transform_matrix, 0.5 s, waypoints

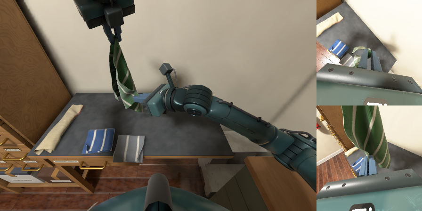R 456 70 1104, 49 80 -36, 85 -52 0, 2. L 508 123 1280, 56 15 -82, 52 -83 20, 11. Base. Head 0 42. Camera 113 0 1380, 74 0 -67, 0 -100 0
right matrix: 0.183 0.854 0.487 0.456 0.306 -0.520 0.797 0.070 0.934 0.003 -0.357 1.104; gripper: 0.002
left matrix: 0.650 0.515 0.558 0.508 0.535 -0.832 0.145 0.123 0.540 0.204 -0.817 1.280; gripper: 0.011
base: 0.000 0.000 0.000
head: 0.001 0.735

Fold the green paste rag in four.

right matrix: 0.282 0.871 0.402 0.448 0.503 -0.491 0.711 0.013 0.817 0.001 -0.577 1.117; gripper: 0.004
left matrix: 0.619 0.667 0.415 0.493 0.740 -0.672 -0.023 0.107 0.263 0.321 -0.910 1.261; gripper: 0.006
